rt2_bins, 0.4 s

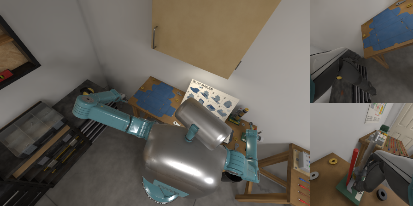R 471 -574 60, 40 -1 -92, -5 -100 -1, 16, tips 18 25 107, 17 67 108, 6 45 62. L 285 525 192, -17 -4 -98, -95 -26 17, 96, tips 15 12 123, 21 -106 124, 4 -106 125. Base. Camera -231 89 1149, 54 17 -82, 35 -93 4

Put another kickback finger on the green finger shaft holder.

0 128 129 118 128 128 128 251 128 128 128 128 128 128 128 128 128 128 128 128 128 128 128 0 128 128 128 128 128 128 128 128 128 128 128 128
